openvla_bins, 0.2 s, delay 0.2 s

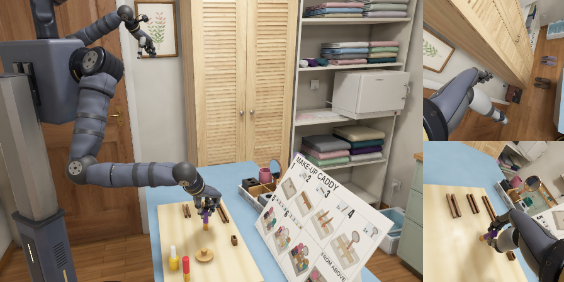R -22 250 1008, 2 95 32, 61 -27 74, 10, tips 15 35 124, 24 60 126, 6 60 125, -10 40 63, -21 39 57. L -329 -433 1494, 3 95 32, -49 29 -82, 96, tips 15 12 123, 21 -106 124, 4 -106 125, -13 -107 122, -28 -104 102. Base. Camera 632, -3 -95 -32

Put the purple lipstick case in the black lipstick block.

128 120 125 128 128 128 0 128 128 128 128 128 128 128 128 128 128 128 127 128 128 127 128 128 128 128 128 128 255 128 128 128 128 128 128 128 128 128 128 128 128 128 128 128 128 128 128
